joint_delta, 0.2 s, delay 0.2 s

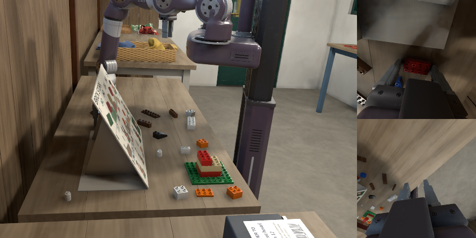R joints 38 -6 42 111 0 33 -18, 285 -363 323, 1 0 -100, -33 -94 0, 37. L joints -13 86 -10 95 162 -12 -47, 443 114 18, -3 8 -100, 98 21 -1, 79. Torso joints 806. Base. Camera 52 1345 525, 8 -93 -35, -99 -11 7

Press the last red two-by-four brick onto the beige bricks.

R500500500500500500500500 L500502499496503496497473 B500500500
